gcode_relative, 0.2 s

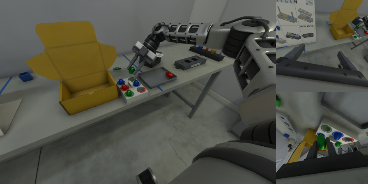R 515 -220 87, -1 71 -71, -76 -46 -45, 28. L 284 335 218, 72 -38 -58, -45 -89 2, 110. Base. Head -28 42. Camera 114 -39 335, 66 -35 -67, -47 -88 0

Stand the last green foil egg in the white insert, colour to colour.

T1 G91 G1 X-0.2 Y-0.1 Z-0.3 A-3.0 B15.8 C-17.1 S25.8
